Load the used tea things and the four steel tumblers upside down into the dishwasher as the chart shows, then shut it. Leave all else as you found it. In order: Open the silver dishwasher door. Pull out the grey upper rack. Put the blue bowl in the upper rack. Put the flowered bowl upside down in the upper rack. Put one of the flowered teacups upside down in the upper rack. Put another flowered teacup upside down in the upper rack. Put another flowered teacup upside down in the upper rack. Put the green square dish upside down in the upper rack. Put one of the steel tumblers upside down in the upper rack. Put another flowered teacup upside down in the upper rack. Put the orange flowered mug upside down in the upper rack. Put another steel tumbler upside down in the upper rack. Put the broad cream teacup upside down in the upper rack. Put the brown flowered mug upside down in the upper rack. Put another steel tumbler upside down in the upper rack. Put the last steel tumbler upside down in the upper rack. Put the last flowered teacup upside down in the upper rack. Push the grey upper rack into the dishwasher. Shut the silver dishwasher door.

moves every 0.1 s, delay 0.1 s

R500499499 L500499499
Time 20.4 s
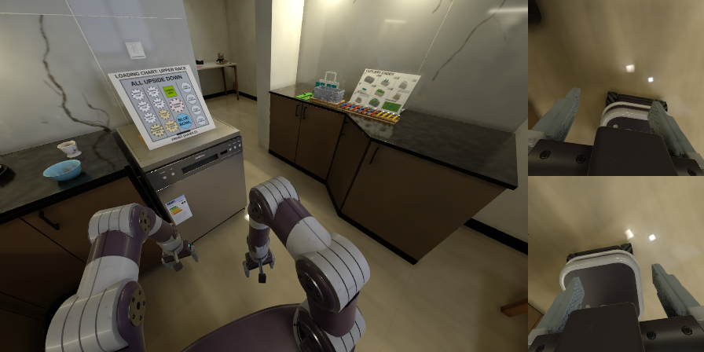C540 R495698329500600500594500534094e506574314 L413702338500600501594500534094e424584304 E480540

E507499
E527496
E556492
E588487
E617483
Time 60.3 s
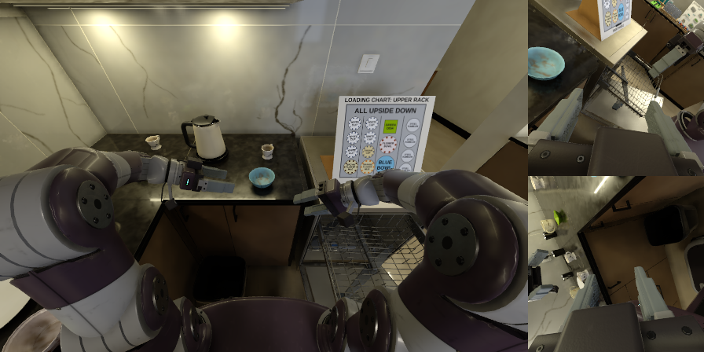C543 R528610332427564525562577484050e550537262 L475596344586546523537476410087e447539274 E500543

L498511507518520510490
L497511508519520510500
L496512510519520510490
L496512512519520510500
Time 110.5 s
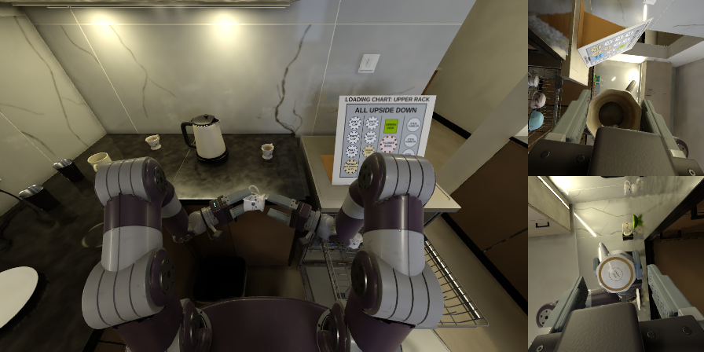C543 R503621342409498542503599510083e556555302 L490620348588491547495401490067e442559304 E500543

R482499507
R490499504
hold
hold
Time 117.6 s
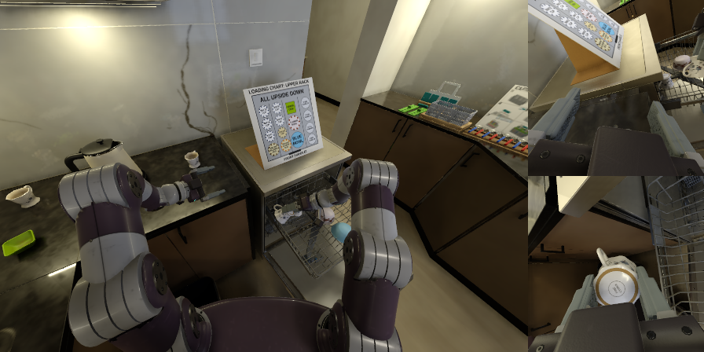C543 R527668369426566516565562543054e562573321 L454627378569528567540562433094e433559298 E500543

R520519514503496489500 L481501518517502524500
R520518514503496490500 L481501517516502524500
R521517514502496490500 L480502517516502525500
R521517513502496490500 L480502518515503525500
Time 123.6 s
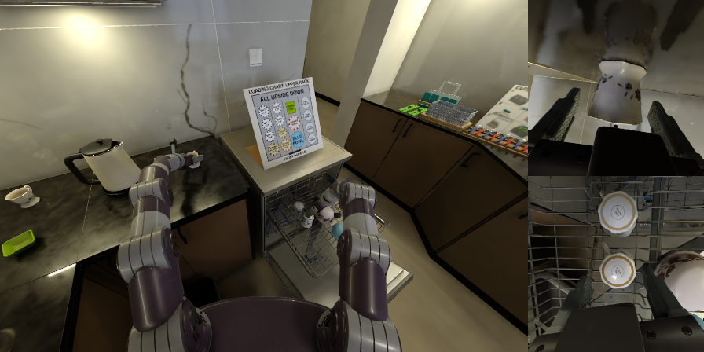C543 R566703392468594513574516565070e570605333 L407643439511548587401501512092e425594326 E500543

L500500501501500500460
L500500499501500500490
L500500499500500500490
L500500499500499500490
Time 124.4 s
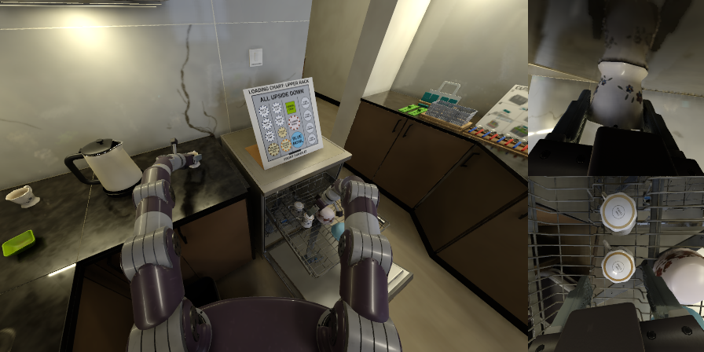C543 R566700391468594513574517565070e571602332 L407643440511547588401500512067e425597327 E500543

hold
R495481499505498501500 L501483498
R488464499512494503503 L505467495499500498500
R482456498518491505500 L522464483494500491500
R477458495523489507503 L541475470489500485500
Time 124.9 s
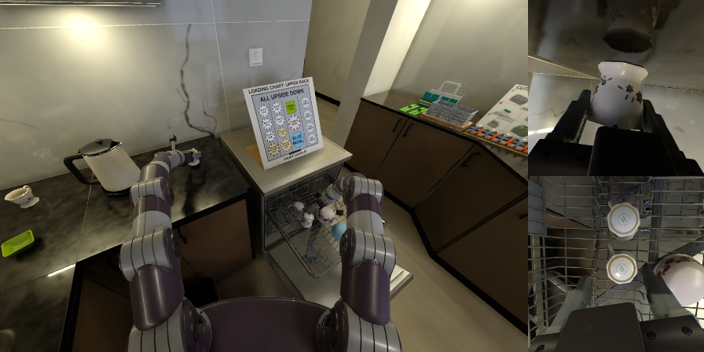C543 R564693391466592519571513569073e570594330 L407638439511547587401501512067e426592326 E500543

R476460493525489507500 L552486463485501481500
R475461492525489507504 L555492459483501480500
R473460489525488507500 L556495457483501480500
R472459485525488507503 L554495455483501480500
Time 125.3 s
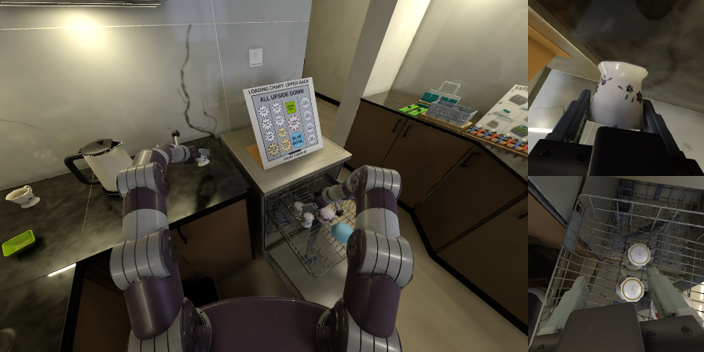C543 R554677389453578542559493580080e569579322 L426631426524558578404528509067e432574319 E500543

R471458481525488507500 L553494454482501480500
R471459478526488506500 L552493453482502481500
R471459474526487506500 L552493451482502482500
R471458470526487507500 L550493450482501482500
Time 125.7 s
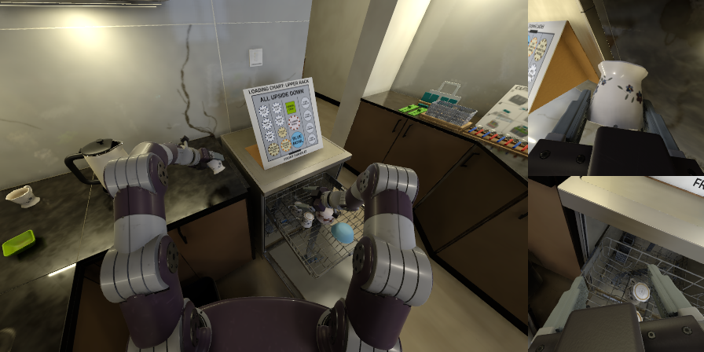C543 R544662383441559555548471583083e567570313 L446629410540565565414551501067e439561311 E500543

R471458465525488507500 L548493450482501482500
R472458461525488507500 L547492449481501482500
R472458457525487506500 L546492447481501482500
R473458454526487506500 L546491446480502482500
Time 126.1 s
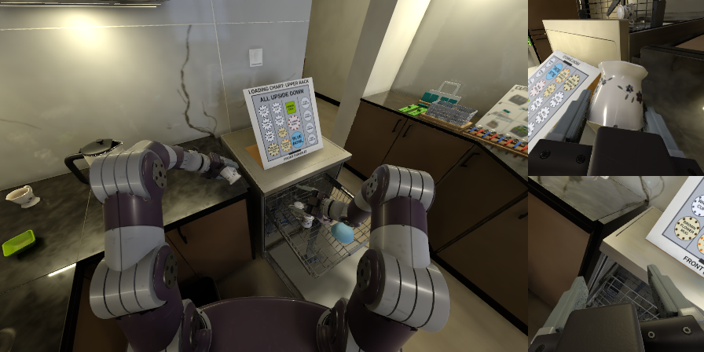C543 R530643368426529560537442573083e565565305 L468626387559566546432572484067e445553302 E500543

R474459450525487506500 L544490445480502482500
R476461449524487506500 L542490445479501482500
R479464451522488506500 L538491446480501483500
R483470457519490505500 L532491452482501485500
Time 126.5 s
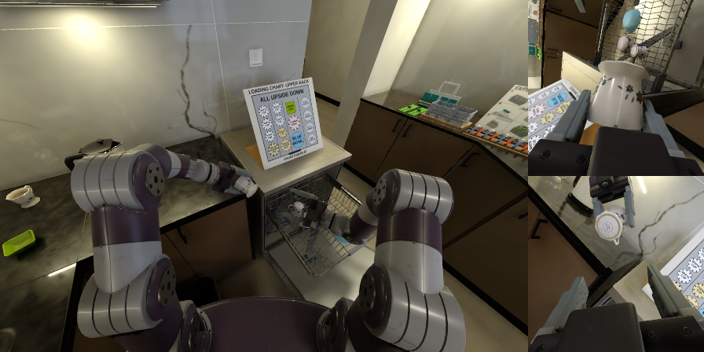C543 R521629351416506554531424557083e562560296 L485623368574561529449579466067e449548294 E500543

R490482472511494504500 L519494470488501490500
R496493489504497502500 L507497488
hold
hold
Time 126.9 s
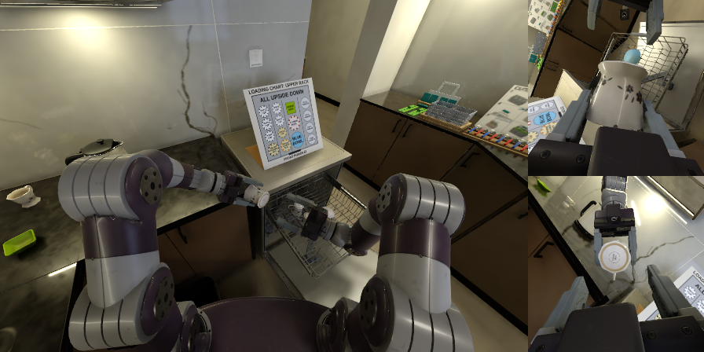C543 R515619337411491545530415543083e561559293 L495621353584552517462578449067e451547291 E500543

R484496502501499500500
R469493506501499499500
R464493510
R468495512
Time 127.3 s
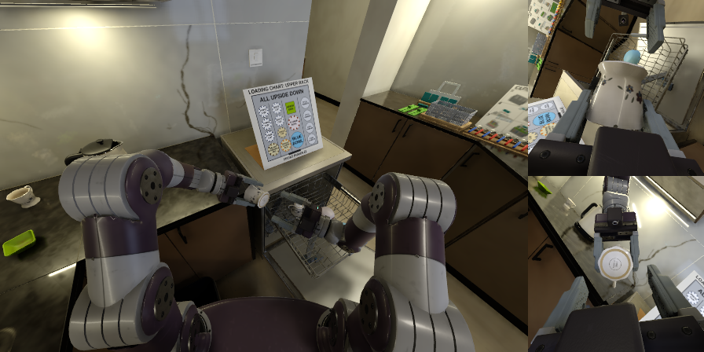C543 R509618338410491543529414543083e557558293 L495621352584552517462578449067e450547290 E500543

R474497511500500499500
R481498508
R490498504
hold
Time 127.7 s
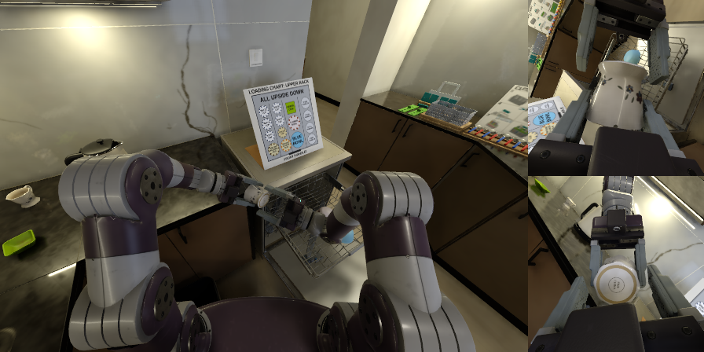C543 R498616343410492543528414543083e550557294 L495621352584552517462578449067e451547290 E500543

hold
R501500498500500500460
R500500499500500500460
R500499499500500500460
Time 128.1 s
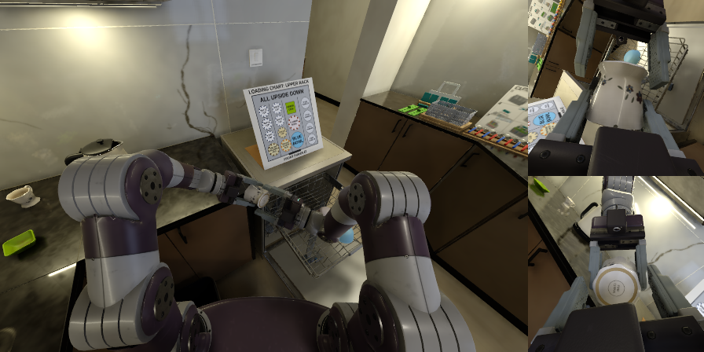C543 R497616344410492543528414543078e549557294 L495621352584552517462578449067e451547290 E500543

R500499499501500500460
R500499499501500500490
R500499499500500500490
R500499499500500500490
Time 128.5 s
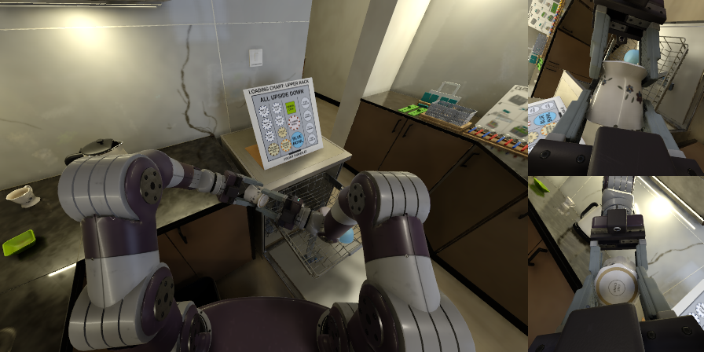C543 R497616344410492543528414543053e549557294 L495621352584552517462578450067e451547290 E500543

hold
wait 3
L500499499500500500527
hold
hold
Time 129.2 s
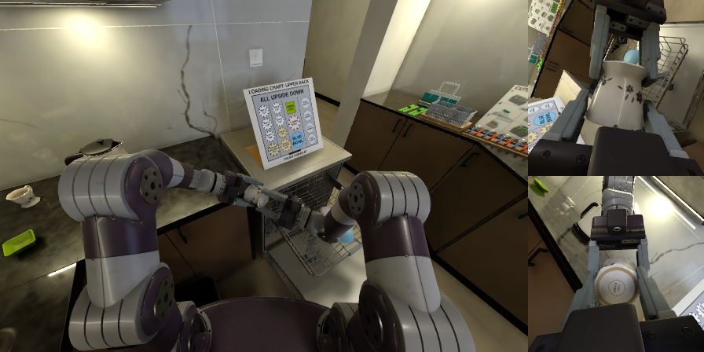C543 R497616344410492543528414542053e549557294 L495621352584552517462578450088e451547290 E500543

hold
R506500496 L490494498
R516502492 L472484496499499499500
R521508496496501498500 L459482504498493498500
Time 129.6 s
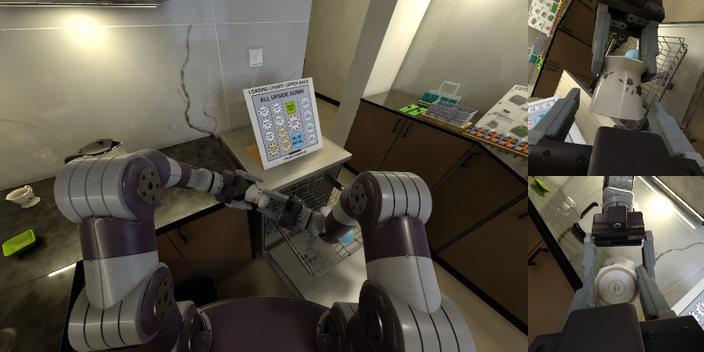C543 R499617343410492543528414542053e550557294 L492619352584552517463578449094e450546289 E500543

R518519508491502495500 L454490520495483496500
R513527518488503492500 L453499533493476494500
R510530522487504491500 L451504538492473493500
R510530520486504491500 L448505536492471493500
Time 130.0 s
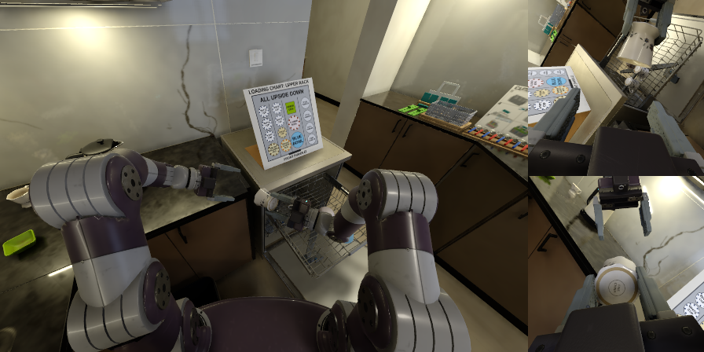C543 R505624346411502545524417551053e554559296 L476615359582548531478576439094e444546289 E500543

R511530518486504491500 L445505532493471493500
R513530516486504490500 L441506529494471493500
R514530515485504490500 L436506526494471492500
R514530514485504491500 L433506522494470492500
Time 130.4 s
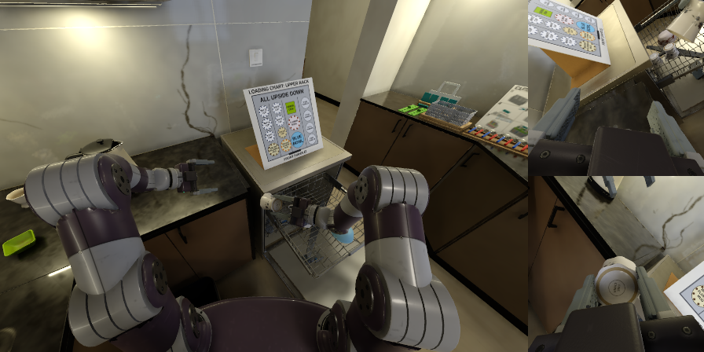C543 R510637354415523547516426566053e556561301 L453618373569545557513569429094e436549292 E500543

R515529513486504491500 L431506517494471492500
R517529510486504491500 L431506512495471492500
R517529508486503491500 L430506507495472492500
R518529507486503492500 L429506502496472492500
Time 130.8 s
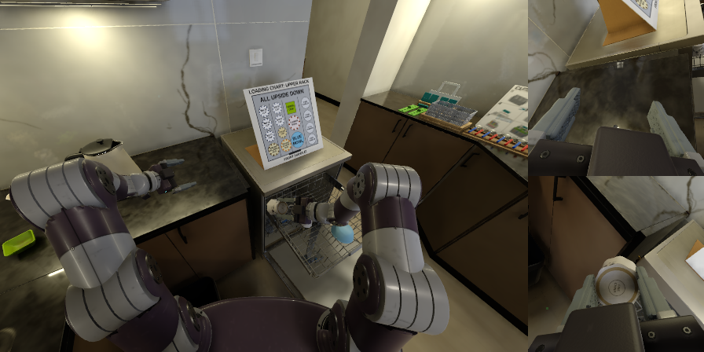C543 R517651360422546543511442581053e557563305 L421621381544543579553558438094e428552293 E500543

R518529506486504491500 L428506498496472492500
R519529504486504491500 L430506493496473492500
R519529502486503491500 L430505488497473491500
R520528501486503492500 L431505484497474492500
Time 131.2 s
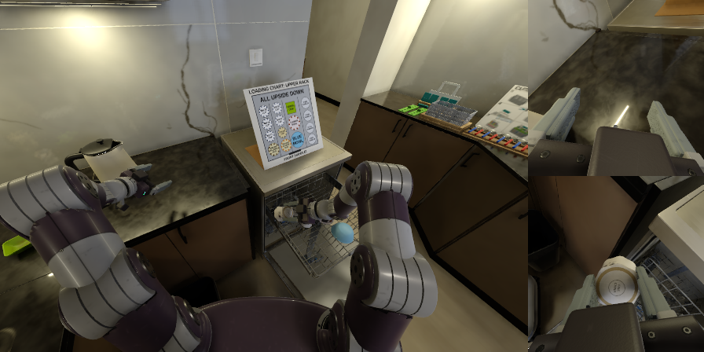C543 R525664363431563535509459591053e559566310 L392623380518544588580546461094e420555291 E500543

R521528501486504492500 L432505479497474492500
R521528499486504492500 L434505475498474492500
R522528498486503491500 L434505470498474491500
R521527496486503491500 L436506467498474491500
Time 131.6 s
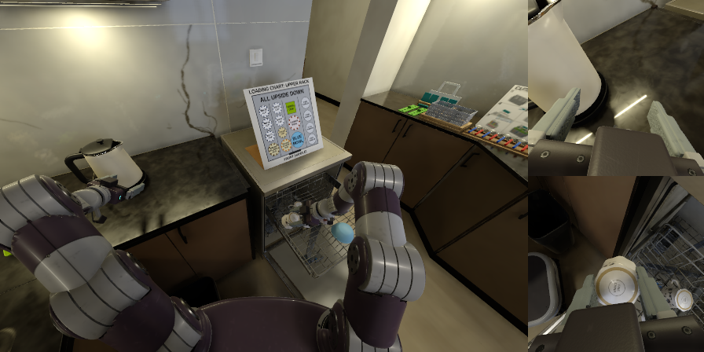C543 R533677363440577524510478597053e561571316 L364626371492546588594534491094e413557288 E500543

R520526496487503492500 L439505463499474492500
R519524496488503493500 L442506459499475492500
R519522495488503493500 L444505455499475492500
R518522494489503493500 L446505452499474491500
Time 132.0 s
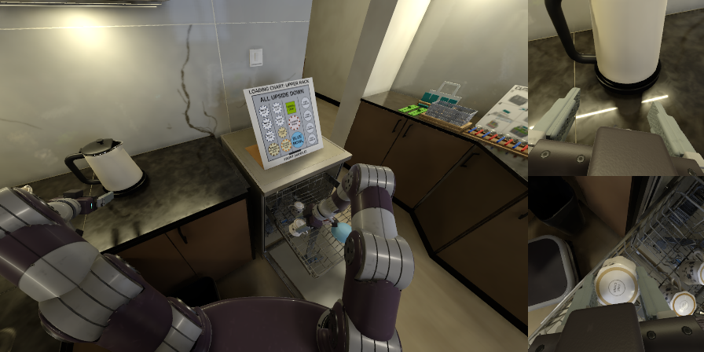C543 R542688362450586510513495599053e563577322 L338629356468551580595522524094e407559283 E500543

R517523494489502494500 L450505449500475491500
R514525495491502495500 L453505447500475492500
R510527496494502496500 L456506444500475492500
R506526497497501498500 L459505442501475492500
